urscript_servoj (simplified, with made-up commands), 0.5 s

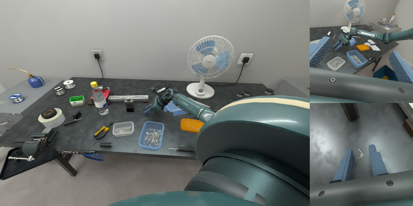R joints 22 45 -15 68 -98 55 -55, 564 -395 16, 56 43 -71, 61 -80 0, 28. L joints 42 21 -7 94 -69 88 -43, 473 97 371, -8 -99 -7, -99 7 7, 110. Torso joints 373. Camera 93 -56 561, 58 -50 -64, -66 -76 0
right: servoj([0.3804, 0.7772, -0.2607, 1.1905, -1.7119, 0.9667, -0.9578])
right: rq_move(189)
left: servoj([0.7307, 0.3689, -0.1237, 1.6417, -1.2072, 1.5330, -0.7485])
left: rq_move(0)
set_torso([0.373])

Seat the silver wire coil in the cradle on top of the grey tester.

right: servoj([0.3825, 0.7786, -0.2630, 1.1947, -1.7143, 0.9677, -0.9510])
right: rq_move(198)
